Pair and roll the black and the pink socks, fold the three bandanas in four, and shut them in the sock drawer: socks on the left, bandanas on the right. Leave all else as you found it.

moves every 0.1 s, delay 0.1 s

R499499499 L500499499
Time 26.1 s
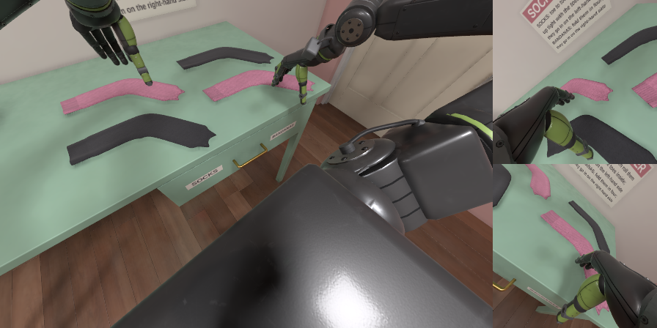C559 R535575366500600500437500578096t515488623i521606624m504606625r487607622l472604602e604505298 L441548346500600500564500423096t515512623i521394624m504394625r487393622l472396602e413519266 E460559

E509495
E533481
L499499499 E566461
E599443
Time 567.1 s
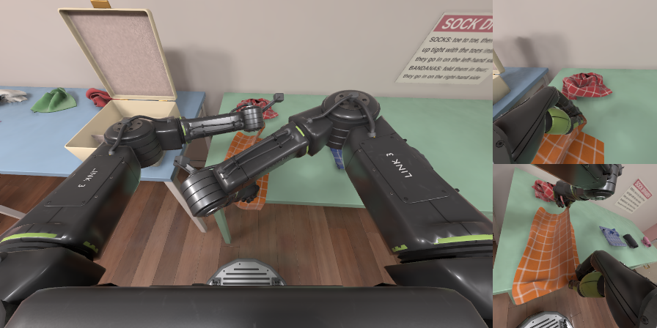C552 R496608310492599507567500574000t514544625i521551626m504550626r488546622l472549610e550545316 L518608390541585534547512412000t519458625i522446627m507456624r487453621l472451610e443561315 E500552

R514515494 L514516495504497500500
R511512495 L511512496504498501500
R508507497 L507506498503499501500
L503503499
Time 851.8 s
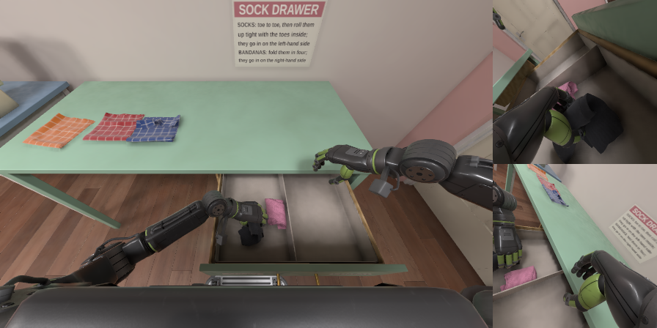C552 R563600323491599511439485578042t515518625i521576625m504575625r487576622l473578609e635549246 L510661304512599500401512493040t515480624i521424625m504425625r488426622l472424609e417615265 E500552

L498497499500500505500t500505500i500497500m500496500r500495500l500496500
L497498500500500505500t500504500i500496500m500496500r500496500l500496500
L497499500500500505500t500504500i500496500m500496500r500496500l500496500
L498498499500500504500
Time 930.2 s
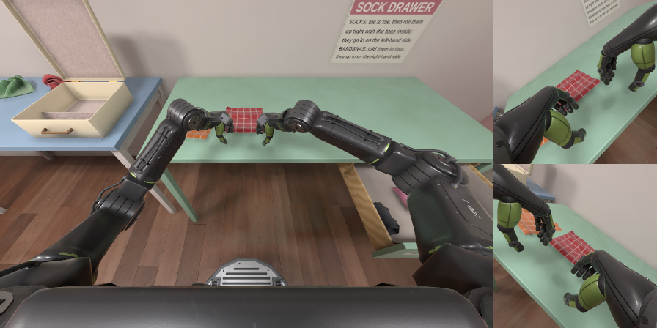C552 R518604369478597508473486595041t515519624i521575625m504575625r487575622l473578609e600570300 L485604369523597508472515405041t515481624i521425625m504425625r488425622l472423610e422597293 E500552

hold
hold
hold
R499500503 L499500503
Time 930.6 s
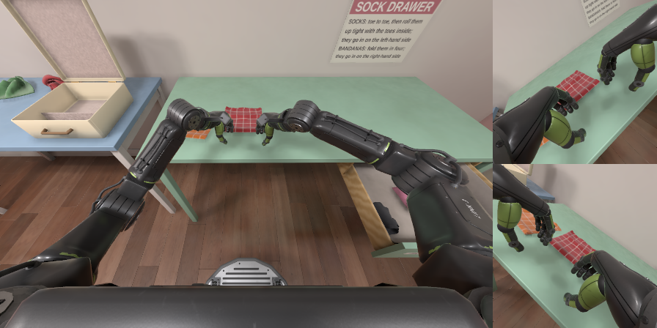C552 R518604369478597509473486595041t515519624i521575625m504575625r487575622l473578609e599570300 L485603369522597508472515405041t515481624i521425625m504425625r488425622l472423610e421597293 E500552

R498501508499500500500i500501500r500501500 L499501508499500500500t500501500
R497502515498500499500 L499502516498500501500
R497504521497500499500 L498503522497500501500
R496504524497500499500 L497504524497500501500
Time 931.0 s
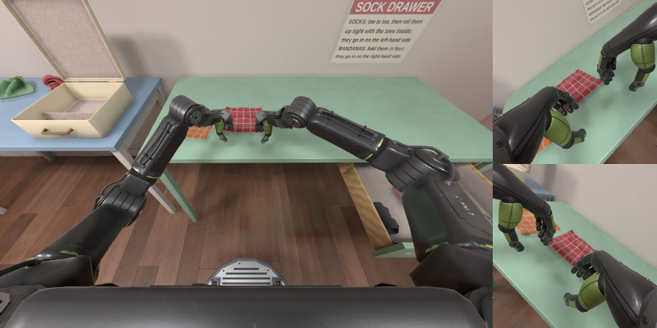C552 R517604373478597507473487596042t515519624i521575625m504575625r487576622l473578609e596570302 L484604373522597507472513405042t515481624i521425625m504425625r488425622l472423610e423595295 E500552

R496503524497500499500t500499500m500501500l500501500 L497504523497500501500r500499500l500499500
R496503523498500499500 L497504523498500501500
R496504523498501499500 L498504523498500500500
R496504523498501499500 L498504524498500500500
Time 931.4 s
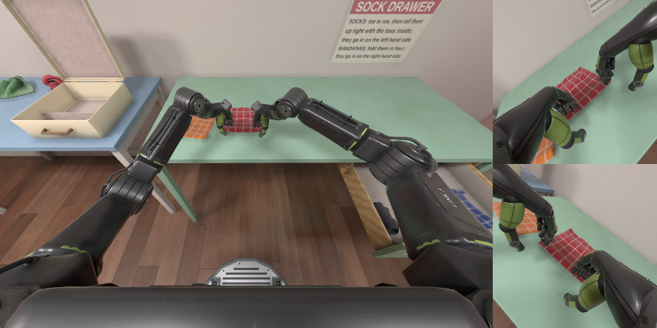C552 R516607385480598501473493596043t514518624i521576625m504576625r487576622l473578609e588569306 L483607385520598501471507404042t515482624i521425625m504425625r488424622l472422610e427590301 E500552

R497505523497500499500 L498505524497500501500
R498509522495500499500 L498508523496500502500
R499512521494500498500 L499511520494500502500
R499515516495500498500 L500515516494500502500
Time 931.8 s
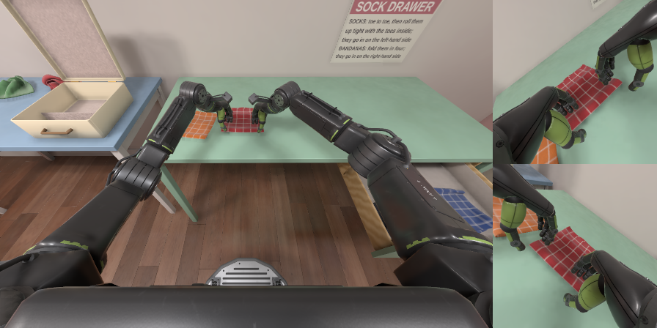C552 R515610394481598496473499596043t514518624i521576625m504576625r487576622l473578609e576567311 L482610394519598496471501404042t515482624i521425625m504425625r488424622l472422610e434583307 E500552

R499516510496501498500 L501517511496499502500
R500514505498501499500 L501515504498499501500
R500509500499500500500 L500510500499500501500
R501504498 L499505498
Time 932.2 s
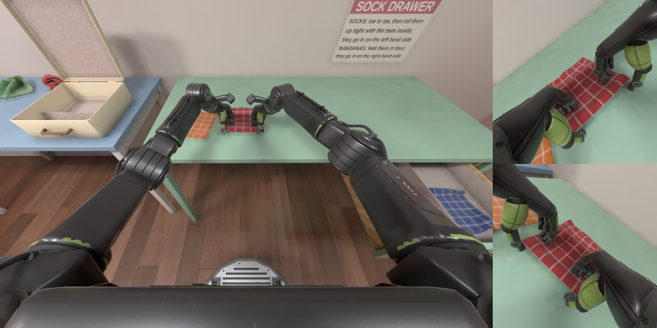C552 R515618399483598488474507596043t514518624i521576625m504576625r487576622l473578609e564566313 L483618399517598488471493404042t515482624i521425625m504425625r488424622l472422610e442577310 E500552

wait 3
Rr500501499
hold
R501499498
hold
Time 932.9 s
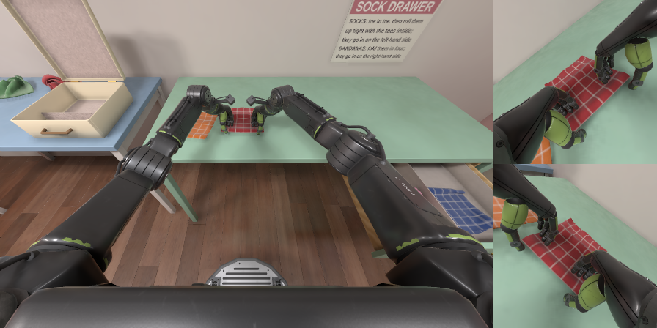C552 R515619399483598488473507596043t514518624i521576625m504576625r487577621l473578609e564567313 L482619399516598488471493404042t515482624i521425625m504425625r488424622l472422610e442577310 E500552

hold
Rr500500501
hold
R500499498
R500500498 L501500498
R500501498 L501501498
R500502497 L501502498
R500503497
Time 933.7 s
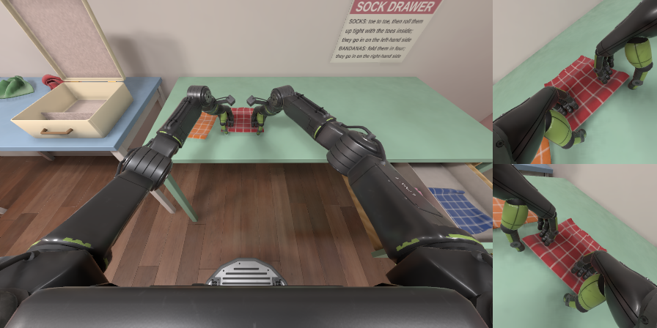C552 R515619399483598489473507596043t514518624i521576625m504576625r487576622l473578609e564567313 L483620399516598488471493404042t515482624i521425625m504425625r488424622l472422610e443577310 E500552

L500500499
L500500499m500499500
Rm501500500
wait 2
L500500498
L500501498
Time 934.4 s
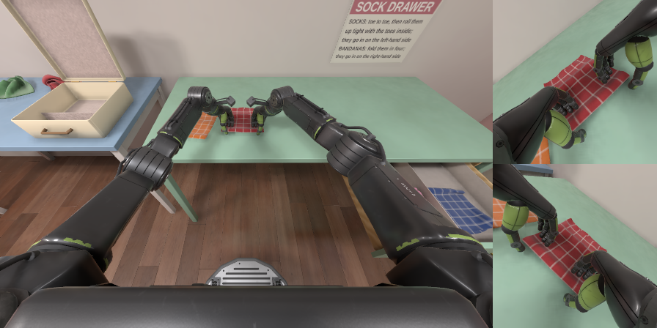C552 R515619399483598489473506596043t514518624i521576625m504576625r488576622l473578609e564567313 L483620399516598488471493404042t515482624i521425625m504425625r488424622l472422610e443577311 E500552

L500502499m499499501
Rr500500499 L501502498
R500503494m499500500 L500502494
R500502490r500499500 L500502490m500498501
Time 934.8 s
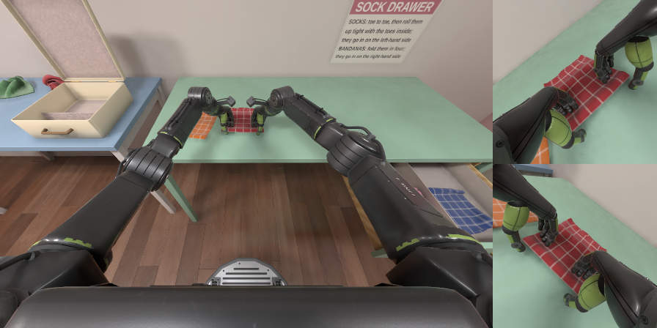C552 R515619399483598489473506596043t514518624i521576625m505576625r488577621l473578609e564567313 L483620400516598489471494404042t515482624i521425625m504425625r488424622l472422610e443577311 E500552

R500502485 L500502486
R500502482 L499502482
R500501480m500499501 L499502481
R500501480 L499502481
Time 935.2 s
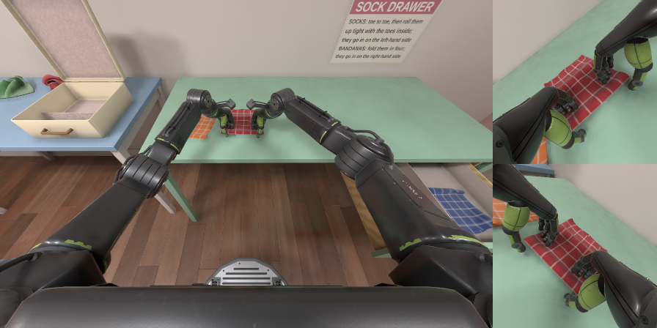C552 R515619395483598489473506596043t514518624i521576625m504576625r488576621l473578609e570569312 L483620396516598489471494404043t515482624i521425625m504423625r488423622l472422610e438583308 E500552

R500501481 L499502481
R500501481 L499501481m501500501
R500501481r500500501 L499501481
R500501481 L499501481
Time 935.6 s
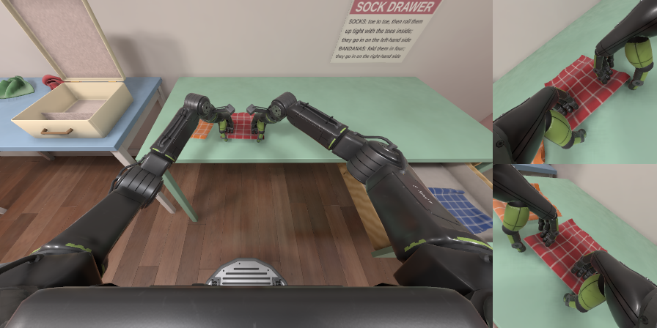C552 R514619388483598489473506596043t514518624i521576625m504575625r488576621l473578609e578572309 L483620388516598489471494404043t515482624i521425625m504423625r488423622l472422610e434588304 E500552

R500501481r499501501 L499502481m500501500
R500501480 L499502481
R500501480 L499501481
R500501481m501500500 L499501481
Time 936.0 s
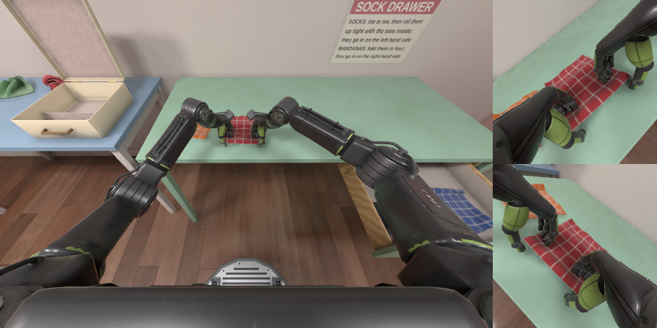C552 R514619381483598489473506596043t514518624i521576625m504576626r487576622l473578609e583573307 L483620381516598489471494404043t515482624i521425625m505423626r488423622l472422610e429593300 E500552

R500501481r500500499 L499501481m499501500
R500501481 L500501481
R500501481 L500501481
R500501481r501499500 L499501482
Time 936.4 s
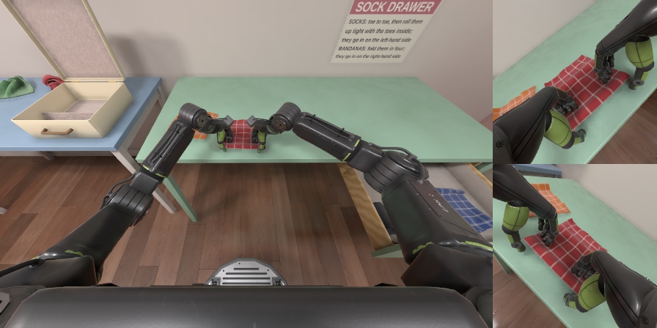C552 R514619372483598489473506596043t514518624i521576625m505576626r487577621l473578609e588575304 L483620372516598489471494404043t515482624i521425625m504424625r488423622l472422610e426597296 E500552

R499500481m499500500 L499501482
R500500482m499501499 L499501481
R500500482 L499501481
R500500481 L500501481
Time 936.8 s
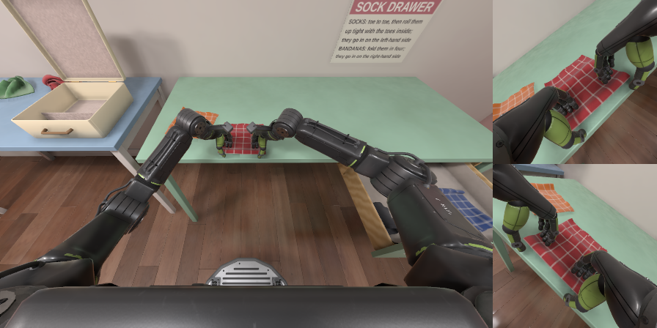C552 R514619365483598489473506596043t514518624i521576625m504576625r488576621l473578609e592576302 L482620365516598489471494404042t515482624i521425625m504424625r488423622l472422610e423599292 E500552

R500500482 L500501481m500501500
R500500482m500500501 L499501482
R500500485 L499501485
R500500490r499499501 L499500489
